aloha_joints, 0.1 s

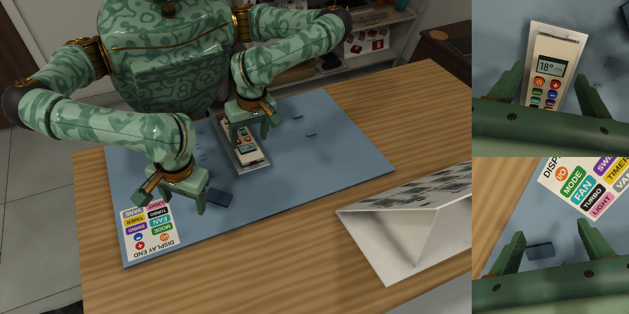R joints 133 24 -101 76 -108 113 -120, 637 -136 894, 0 0 -100, -72 -69 0, 71. L joints 132 25 -93 101 -108 112 37, 528 73 892, 1 0 -100, -6 -100 0, 70. Torso joints 109. Base. Camera 989 -180 1468, -57 27 -78, 42 91 0
[2.304, 0.434, -1.626, 1.770, -1.883, 1.950, 0.638, 0.64, 2.314, 0.413, -1.767, 1.324, -1.884, 1.964, -2.094, 0.65, 0.109, 0.000, 0.000, 0.000]

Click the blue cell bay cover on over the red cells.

[2.317, 0.503, -1.652, 1.766, -1.884, 1.957, 0.559, 0.64, 2.306, 0.363, -1.749, 1.331, -1.881, 1.960, -2.033, 0.65, 0.109, 0.000, 0.000, 0.000]
